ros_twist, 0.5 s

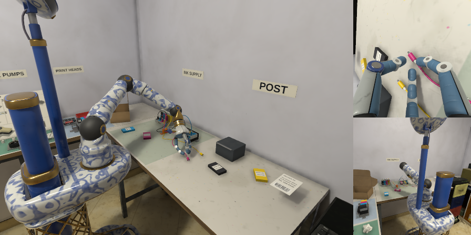R 479 -161 37, -23 -67 -71, 24 67 -71, 21, tips 0 -21 146, 15 9 147, -15 9 147. Base. Camera -145 -893 602, 57 74 -36, 79 -61 0

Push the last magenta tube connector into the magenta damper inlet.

twist: {linear: {x: -0.005, y: -0.028, z: -0.045}, angular: {x: 0.00, y: 0.00, z: -0.22}}
gripper: {position: 0.021}
thumb: {thumb_x: 0.000, thumb_y: 0.000, thumb_z: 0.000}
index: {index_x: 0.000, index_y: 0.000, index_z: 0.000}
middle: {middle_x: 0.000, middle_y: 0.000, middle_z: 0.000}
cmd_vel: {linear: {x: 0.000, y: 0.000}, angular: {z: 0.000}}
